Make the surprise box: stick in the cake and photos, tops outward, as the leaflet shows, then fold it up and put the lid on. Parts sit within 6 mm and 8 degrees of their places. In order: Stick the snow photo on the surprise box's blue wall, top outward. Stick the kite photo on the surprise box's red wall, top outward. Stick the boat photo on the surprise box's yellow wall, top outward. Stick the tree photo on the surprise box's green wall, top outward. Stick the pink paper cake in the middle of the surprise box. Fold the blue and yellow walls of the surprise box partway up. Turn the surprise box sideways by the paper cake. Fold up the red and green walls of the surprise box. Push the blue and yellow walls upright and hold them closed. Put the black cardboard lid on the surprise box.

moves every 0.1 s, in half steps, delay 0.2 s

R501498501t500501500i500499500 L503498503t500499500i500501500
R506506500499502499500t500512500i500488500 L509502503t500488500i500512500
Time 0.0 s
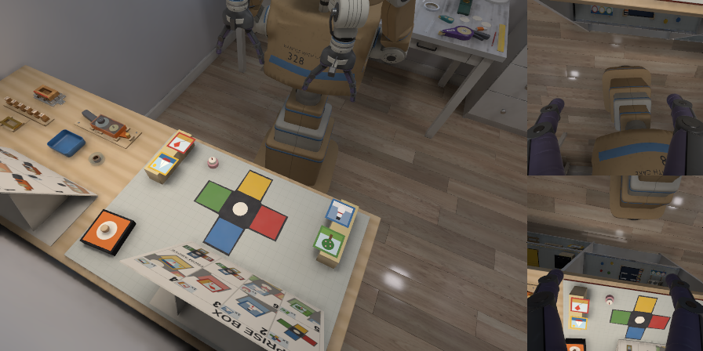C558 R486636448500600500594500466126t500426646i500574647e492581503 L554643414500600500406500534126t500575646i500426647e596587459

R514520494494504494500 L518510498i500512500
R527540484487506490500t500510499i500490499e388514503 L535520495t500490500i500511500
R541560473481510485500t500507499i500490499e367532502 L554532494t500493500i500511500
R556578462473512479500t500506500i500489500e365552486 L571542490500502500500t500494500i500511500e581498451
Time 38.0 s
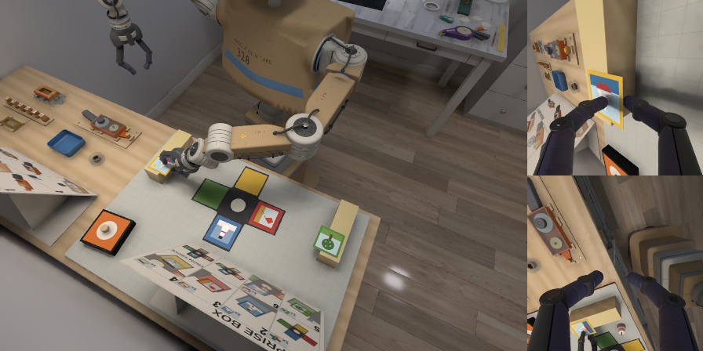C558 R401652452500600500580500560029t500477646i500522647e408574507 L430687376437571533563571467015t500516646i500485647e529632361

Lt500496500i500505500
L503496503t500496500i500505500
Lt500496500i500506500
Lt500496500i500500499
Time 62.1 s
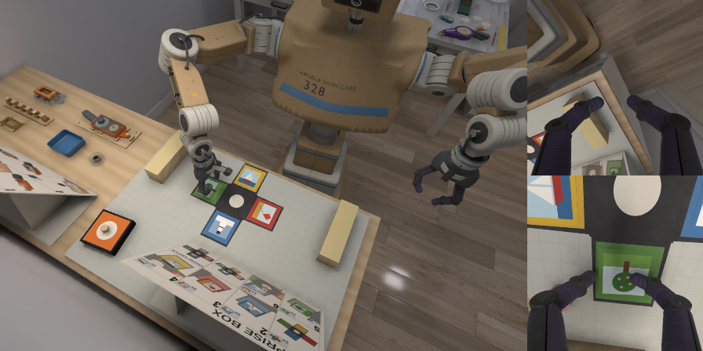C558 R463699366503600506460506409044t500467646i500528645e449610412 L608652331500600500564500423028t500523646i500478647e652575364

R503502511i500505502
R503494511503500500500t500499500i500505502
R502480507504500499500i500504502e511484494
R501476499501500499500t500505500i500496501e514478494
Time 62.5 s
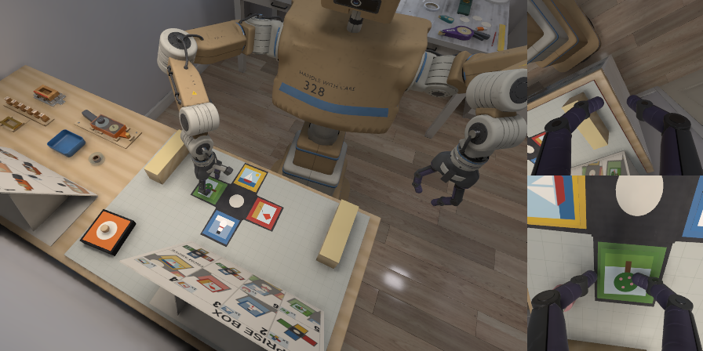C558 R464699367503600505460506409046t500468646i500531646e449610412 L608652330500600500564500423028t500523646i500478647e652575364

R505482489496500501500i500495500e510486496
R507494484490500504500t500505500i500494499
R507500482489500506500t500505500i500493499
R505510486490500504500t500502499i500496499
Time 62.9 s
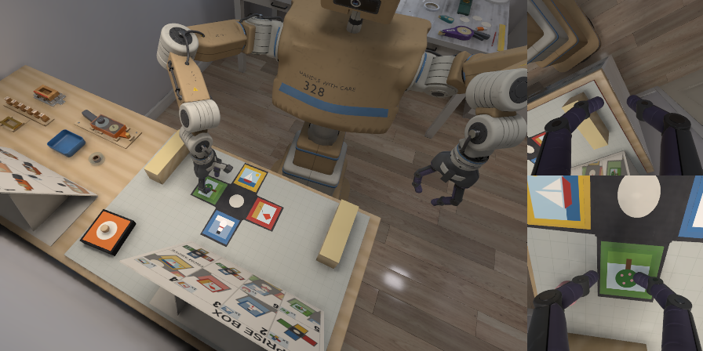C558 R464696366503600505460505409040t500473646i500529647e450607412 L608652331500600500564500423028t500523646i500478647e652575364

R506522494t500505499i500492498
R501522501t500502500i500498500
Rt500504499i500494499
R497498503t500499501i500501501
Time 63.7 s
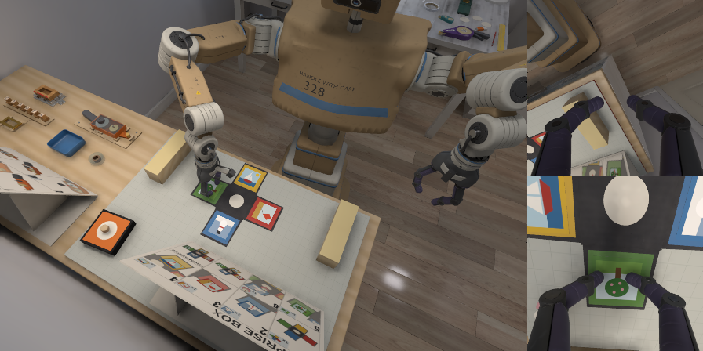C558 R464698363500600500459500409029t500477646i500522646e449608412 L608652330500600500564500423028t500523646i500478647e652575364

R479512499
R496514501
hold
R504496504
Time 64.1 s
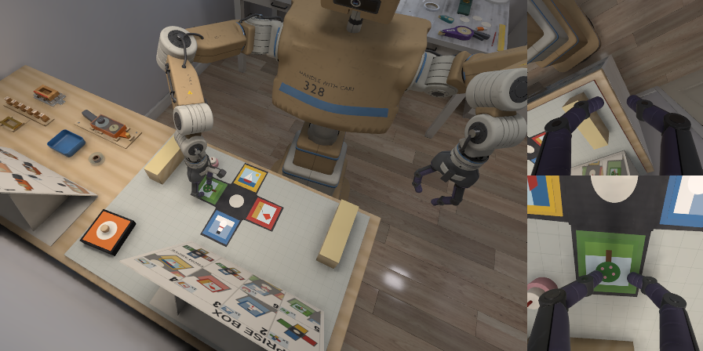C558 R458699362500600500459500409030t500476646i500523646e449610412 L608652331500600500564500423028t500523646i500478647e652575364

R507482504
R511468503
R513460504
R511468505
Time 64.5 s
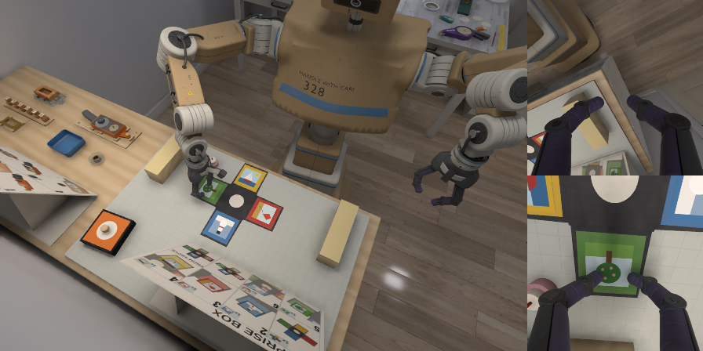C558 R459697362500600500459500409030t500476646i500523647e449608413 L608652330500600500564500423028t500523646i500478647e652575364

hold
hold
R501498501
hold
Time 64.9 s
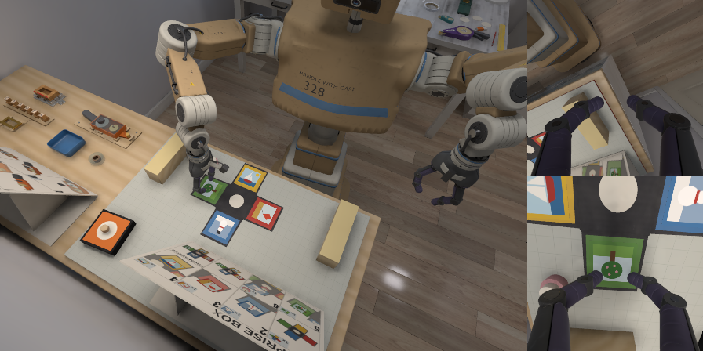C558 R460693363500600499459500409030t500476646i500523647e449606413 L608652331500600500564500423028t500523646i500478647e652575364

R501476501t500503499i500496499 L497498503500496503500
R500438503t500507498i500491497e517456503 L487500502502486507500
R501428504500496500500t500505499i500493498e520444508 L472502500506472514500
R502452510500490500500t500497500i500503500e513462507 L456504499512456522500
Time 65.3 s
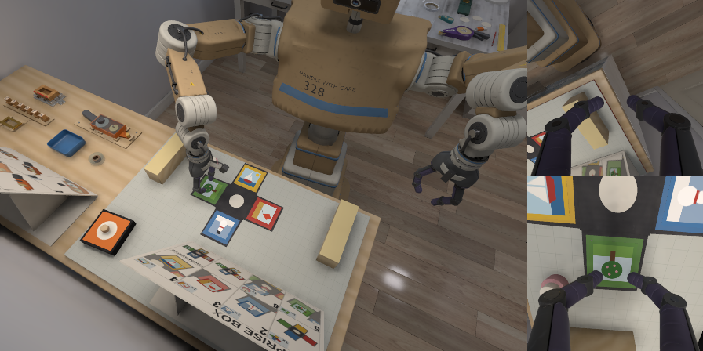C558 R460690362500600499459500409027t500478646i500522646e450602414 L607652330499600500565501424028t500523646i500478647e653576364

R502482518500472500500t500488501i500513502 L438506498519440529500
R500496531500452500500t500487501i500515502 L422508497526428534500
R502500544500432500500 L408512497536418535500
R504502554501418501500 L401514499546412536500
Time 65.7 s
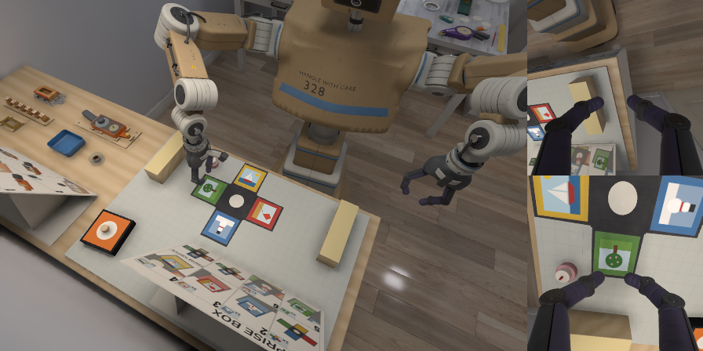C558 R460681364500600499468499405029t500476645i500522646e451597416 L598653330485599505583516446028t500523646i500478647e654580360

R502502558501406501500i500502500e482486536 L394516497556410537500
R504502559500402500500e484486537 L392518496564414537500
R504502559501404499500e482490538 L391520497573418534500
R502502558503408500500e484494534 L390522499577426530500
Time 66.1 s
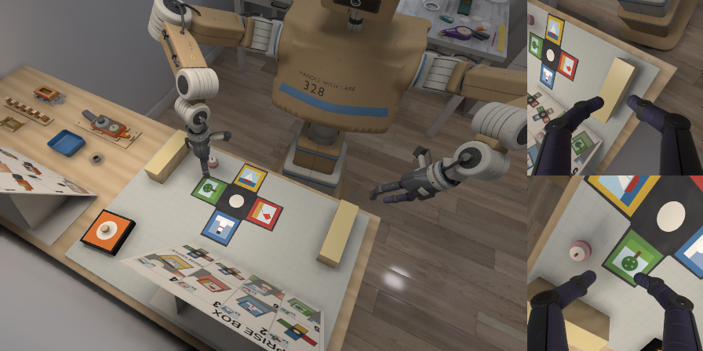C558 R461682374500600499524499403047t500468646i500532647e446595424 L577656330455588517589543512028t500523646i500478647e655594351

R502500549501420501500e488496527 L394524500577436527500
R502500538500438500500e492498520 L402526503574448524500
R502500527501458499500 L414526506565458522500
R500498514501478499500 L422528508554468516500
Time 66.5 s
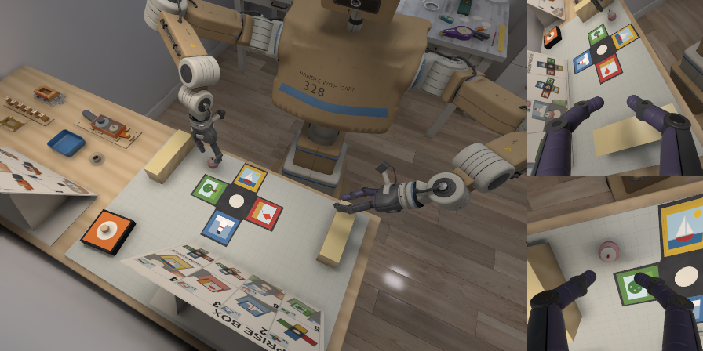C558 R462683386500600499582500442047t500468646i500532647e442593434 L551661330426561527553529579028t500523646i500478647e651619342

L438528509538478512500
L454530513521488507500
R503498503 L469538515510496504500e475528498
L476550516
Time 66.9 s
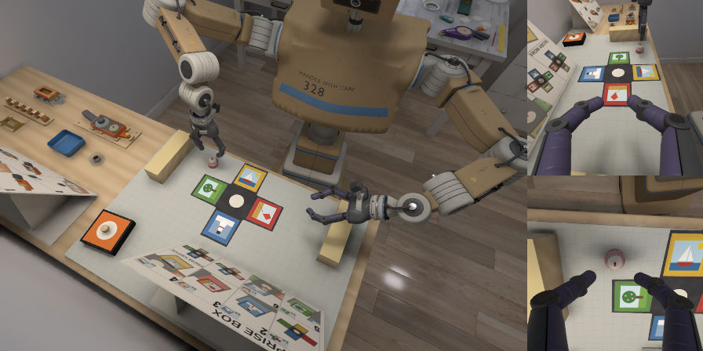C558 R461683388501600500589499455047t500468646i500532647e441593435 L536667331415544530534501594028t500523646i500478647e644632341

L483552512
L487546510
L493530507
hold
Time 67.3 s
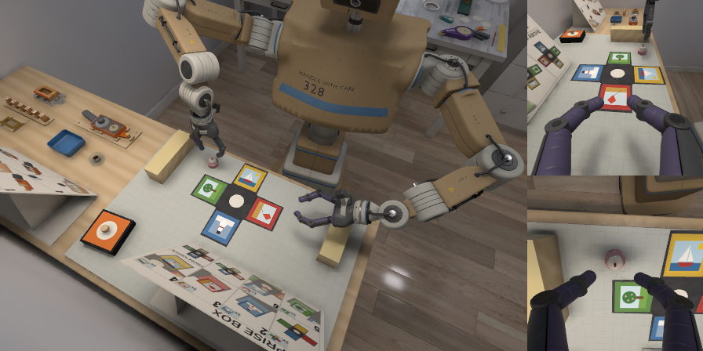C558 R462683388501600500589499454047t500468646i500532647e441593435 L530677334415542531534499594028t500523646i500478647e640638341

L500500503
hold
hold
hold
L504496501
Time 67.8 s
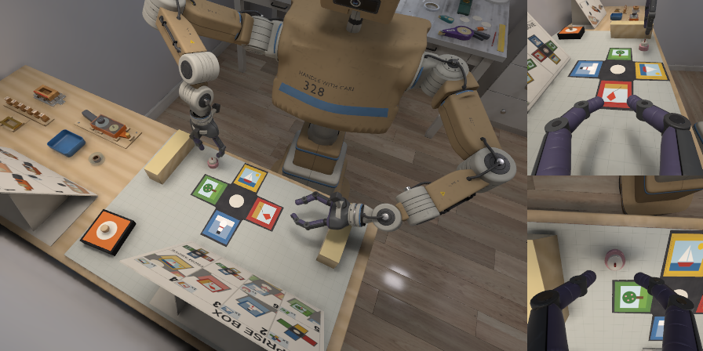C558 R462683388501600500589499454047t500468646i500532647e441593435 L530680334415542531533499594028t500523646i500478647e640639341

L506496500
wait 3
Lt500504501i500496501
Lt500524503i500476503
Lt500551497i500449498
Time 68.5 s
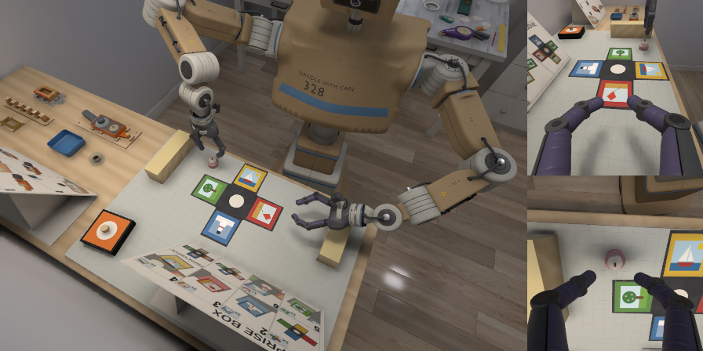C558 R462683388501600500589499454047t500468646i500532647e441593435 L530680334415542531533499594028t500523646i500478647e640639341

Lt500561486i500433485
Lt500550480i500443479
Lt500529483i500466482
Lt500513490
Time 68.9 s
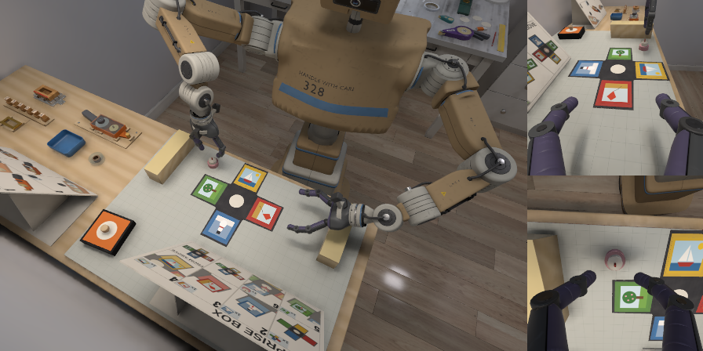C558 R462683388501600500589499454047t500468646i500532647e441593435 L530680334415542531533499594126t500581640i500420643e640639341

Lt500508493
Lt500504495
Lt500501498
R501504501t500505500i500495500
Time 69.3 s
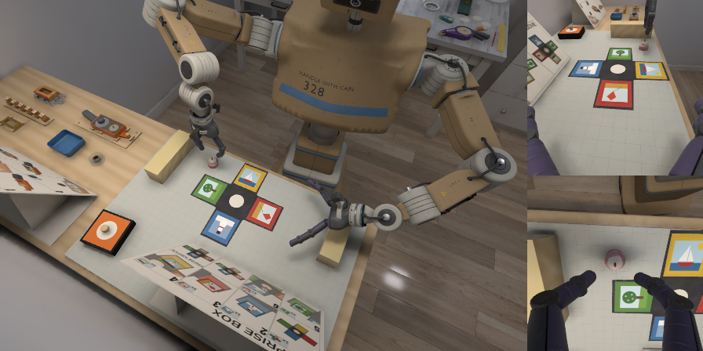C558 R462683388501600500589499454047t500468646i500532647e441593435 L530680334415542531533499594126t500601627i500398629e640639341

R501516501
R503530503t500505500i500495500e493526485
R503544503i500496499e490536482
R501546504t500505499i500491498e491536483
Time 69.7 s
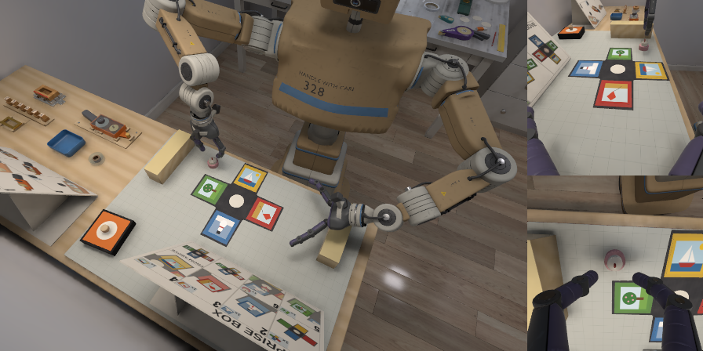C558 R462686388501600500589499454039t500472646i500528647e440595434 L530680334415542531533499594126t500601626i500398629e640639341

R501538504499500501500t500502500i500497500e494530486
R503524503t500505499i500494499e494526489 L503496503
Rt500509501i500493501
Rt500501500i500498500
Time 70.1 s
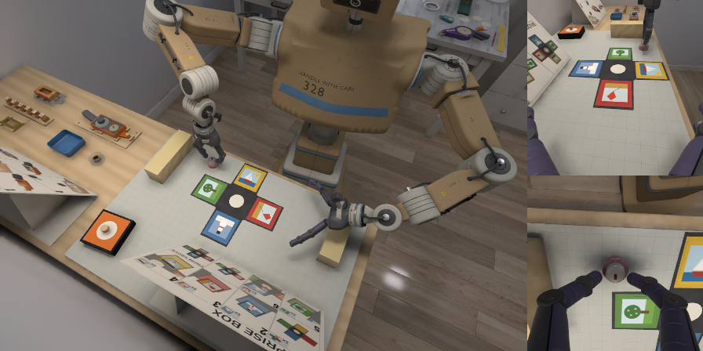C558 R462695389500600500589500454030t500476646i500522646e438602432 L530680334415542531533499594126t500601626i500398629e640639341

Rt500503499i500494499
Rt500503498i500494498
Rt500505499i500492498
hold
hold
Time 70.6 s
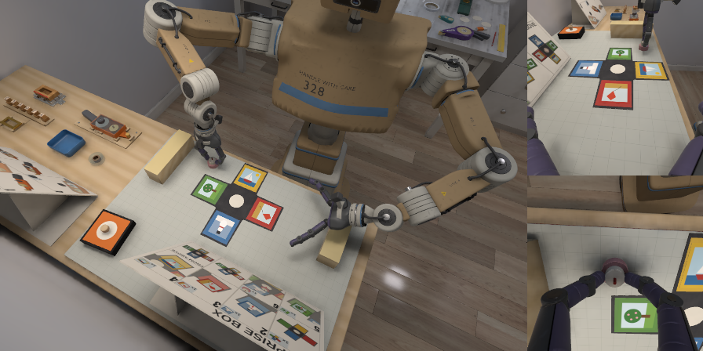C558 R462696389500600500589500454021t500480646i500518646e438602432 L530680334415542531533499594126t500601626i500398629e640639341

R500492503
R500482503
R501474501t500505498
R504472501
R510478490
R522486469
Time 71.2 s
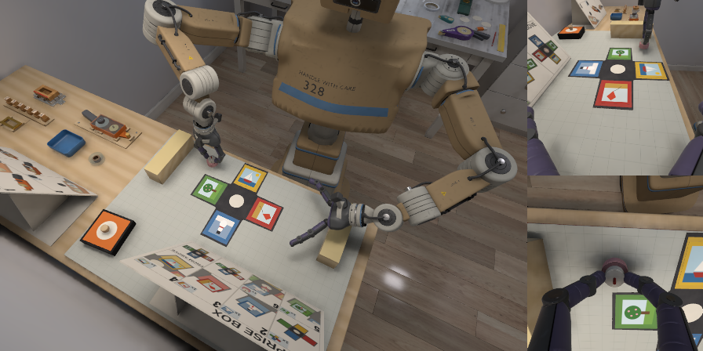C558 R462692389500600500589500454021t500480646i500518646e438600433 L530680334415542531533499594126t500601626i500398629e640639341

R541494437
R561498409500498500500
R575498389500496500500
R579496381
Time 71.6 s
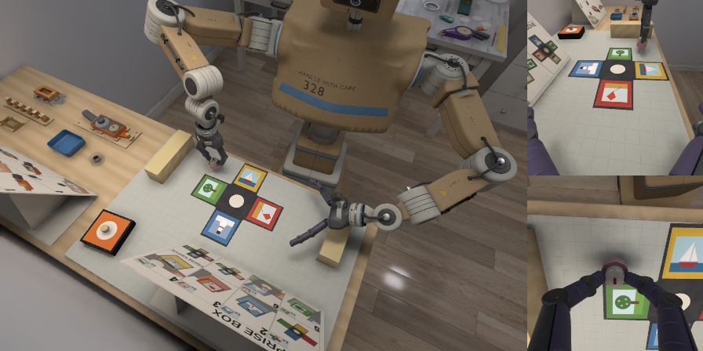C558 R467690379500600500589500454021t500480645i500518646e446599421 L530680334415542530533499594126t500601626i500398629e640639341

R571496396e599508412
R551496424497498500500
R532496453
hold
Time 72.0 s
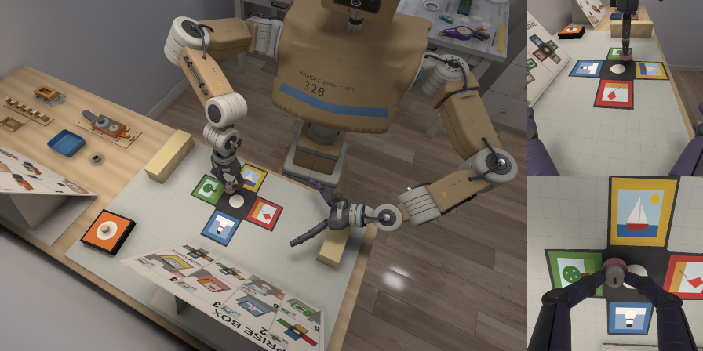C558 R480690359500600501590500456021t500481645i500518646e460600406 L530680334415542531533499594126t500601626i500398629e640639341

R501498499
hold
hold
hold
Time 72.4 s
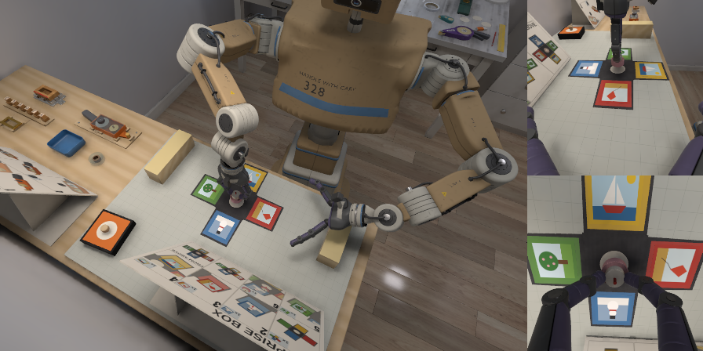C558 R484690352500600500590500457021t500481645i500518646e467601401 L530680334415542531533499594126t500601626i500398629e640639341

hold
R499498504
hold
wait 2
R500504503 Lt500488511i500513508
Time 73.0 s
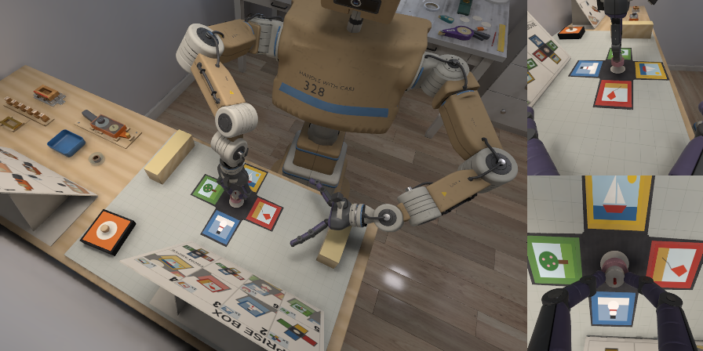C558 R484690352500600500590500457021t500481645i500518646e466601401 L530680334415542531533499594126t500601626i500398629e640639341

R500510503
R500514503 Lt500488510
R500516503 Lt500485509i500509505
R499518504 L499498504t500485509i500514509
R499516504 L496500504t500488506i500513508
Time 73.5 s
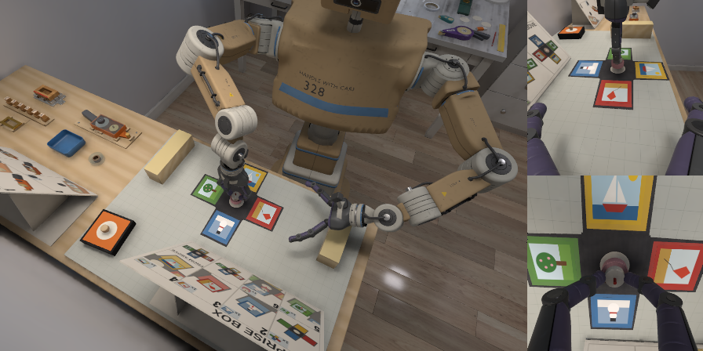C558 R484693352500600500590500457021t500481645i500518646e466603401 L530680334415542531533499594126t500588638i500410637e640639341

R500510503 L493502504t500492503i500512507
L492504506t500494501i500512503
L487508507i500510501
R500500503 L486510506t500497500i500506500
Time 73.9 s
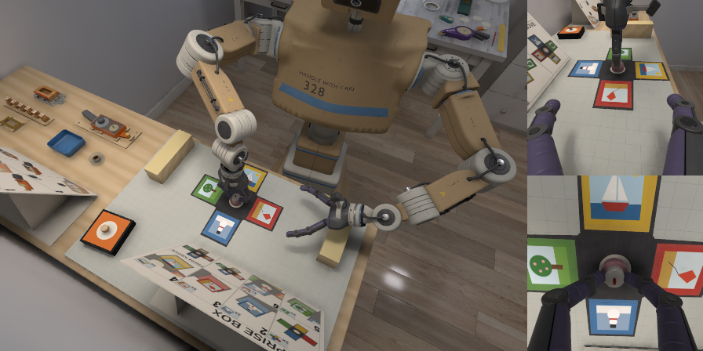C558 R484696352500600500590500457021t500480645i500518646e466604400 L529681334415542531534499594126t500572646i500425646e639639341

R500490503 L483510506t500502500i500506501
R500478503 L483510509t500497502i500510503
R506472500500496500500 L485510510t500501500i500501500
R511474497500492500500 L486508509t500496501i500504501
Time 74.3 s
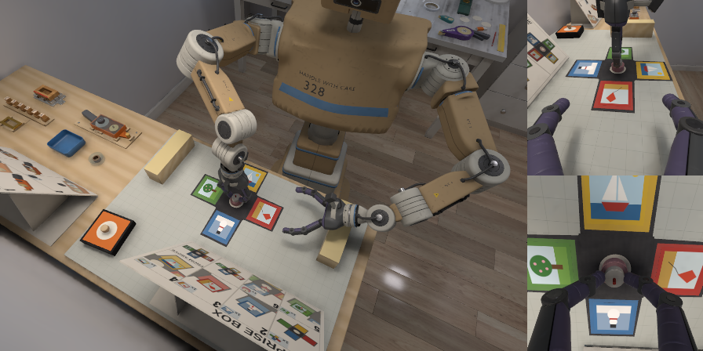C558 R484695352500600500590500457021t500480645i500518646e466603401 L526683335415542531534499594119t500570646i500435647e636641341

R518478490500490500500 L487506507t500499499i500494499
R521480487500488500500 L490506504i500495499
R520486488500488500500 L493504504
R513490493500490500500 L496502504
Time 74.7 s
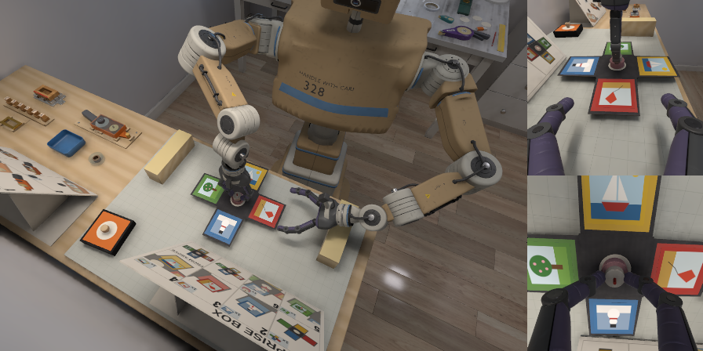C558 R486690350500600500592500462021t500480645i500518646e470601399 L523686336415542531534499594114t500567647i500436648e633642341

R508494497
hold
hold
hold
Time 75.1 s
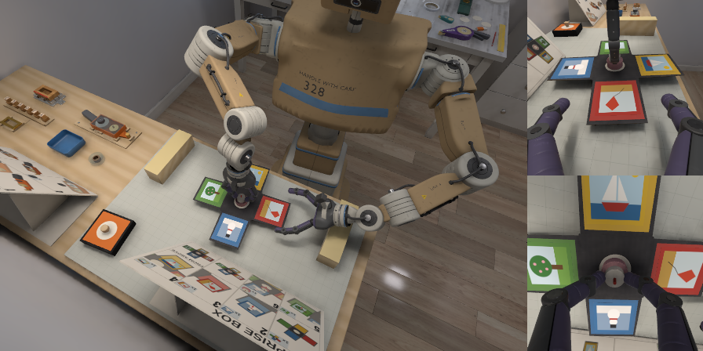C558 R489689348500600500595500467021t500480645i500518646e472600398 L522687337415542531534499594118t500567646i500433647e632643342

hold
hold
L492506506
L482518510
L469532515
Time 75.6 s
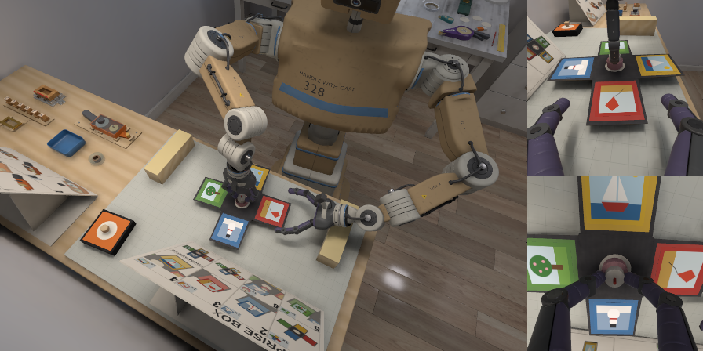C558 R489689348500600500595500467021t500480645i500518646e472600398 L522687337415542531533499594118t500567646i500433647e632643342

L458542518
L452542521
L451538522
L452526521
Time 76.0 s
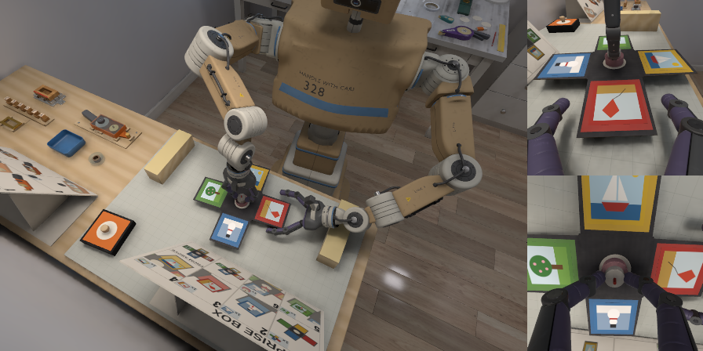C558 R489689348500600500594500467021t500480645i500518646e472601398 L513695340415542531534499594118t500567646i500433647e623648344

L454514519
L455504518
L458502518
L470500513
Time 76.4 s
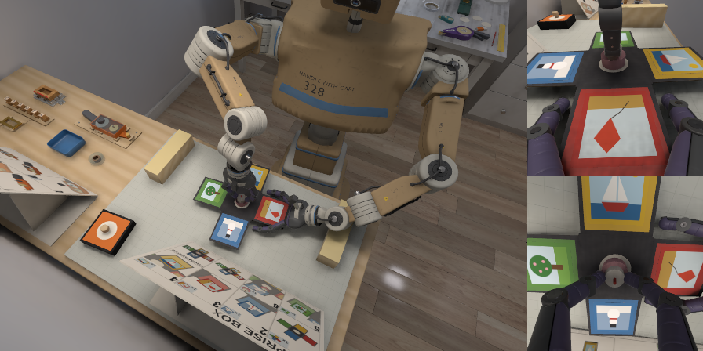C558 R489689348500600500595500467021t500480645i500518646e472600398 L505700343415542531534499594118t500567646i500433647e615651346

R500500503 L485498507
R501508504 L494496503
R501516504 L500496503
R503520503
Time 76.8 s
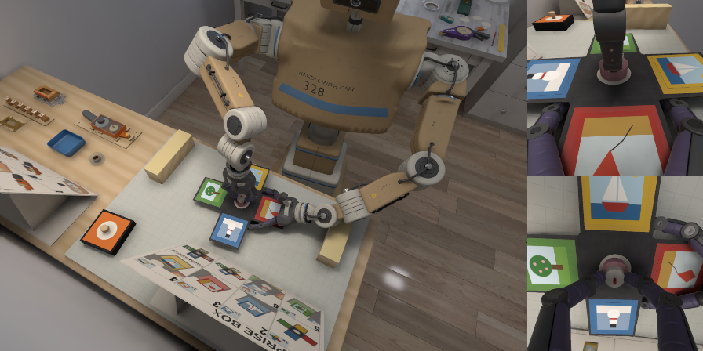C558 R488690348500600500594500467021t500480645i500518646e472601398 L499700345415542531534499594118t500568646i500433647e608651349

R501524501
R501522501 L500488503
R501518504 L499478504
R501512504 L497468503e501476493
